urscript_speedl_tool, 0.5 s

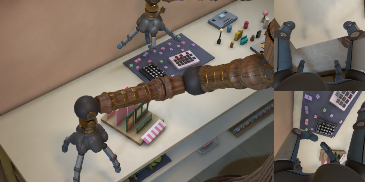R 99 1300 1574, 0 100 0, 22 0 -98, 18, tips 0 -19 163, 145 0 159, 0 18 163, -145 0 159. L -131 1312 921, 0 100 0, 39 0 92, 195, tips 0 110 179, 110 0 179, 0 -110 179, -110 0 179. Base. Camera 1469, 2 72 70, 100 -3 0

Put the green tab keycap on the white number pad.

speedl(in_tool([-0.087, -0.052, 0.136, 0.01, -0.01, -0.02]), a=5) # right
rq_move(228) # right
set_thumb([0.000, -0.002, 0.000]) # right
set_index([0.000, 0.000, 0.000]) # right
set_middle([0.000, 0.003, -0.001]) # right
set_ring([0.000, 0.000, 0.000]) # right
speedl(in_tool([0.001, 0.000, 0.000, 0.00, 0.00, 0.00]), a=5) # left
rq_move(0) # left
set_thumb([0.000, 0.000, 0.000]) # left
set_index([0.000, 0.000, 0.000]) # left
set_middle([0.000, 0.000, 0.000]) # left
set_ring([0.000, 0.000, 0.000]) # left
set_base([0.000, 0.000, 0.000])
